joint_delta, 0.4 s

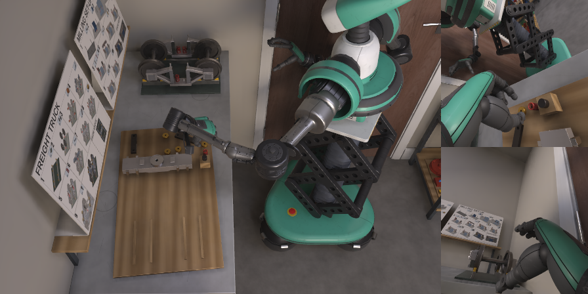R joints -29 34 -13 126 11 37 26, 363 -97 91, 70 69 -15, 29 -9 95, 96, tips 15 -12 123, 21 106 124, 4 106 125, -13 107 122, -28 104 102. L joints 39 82 -32 88 120 -104 -127, 380 425 84, 17 -14 -97, 64 77 0, 15, tips 15 -26 125, 15 -68 126, 7 -43 74, -10 -40 66, -22 -39 59. Torso joints 253. Base. Camera -150 1215 1299, 31 -52 -79, -87 -50 -1

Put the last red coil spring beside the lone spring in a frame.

Rt500500500i500500500m500500500r500500500l500500500 L490496493494489502484501t500500500i500501500m500500500r500500500l500500500 B500500500
